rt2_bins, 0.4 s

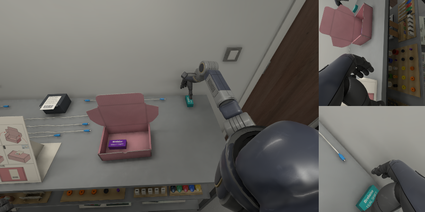R 582 -534 974, -3 7 -100, 97 -22 -5, 96, tips 15 -12 123, 21 101 126, 4 106 126, -13 107 122, -28 105 102. L 403 348 982, 42 7 -91, -17 99 0, 67, tips 15 -6 124, 21 -87 125, 4 -87 125, -12 -88 121, -27 -88 109. Base. Head -32 45. Camera 102 -44 1523, 60 -37 -71, -53 -85 0

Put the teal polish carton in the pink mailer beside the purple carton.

0 136 97 81 117 123 80 1 128 128 128 128 128 128 128 128 128 128 128 128 128 128 128 128 128 128 128 128 128 78 128 128 128 128 128 128 128 128 128 128 128 128 128 128 128 128 128 128 128 128
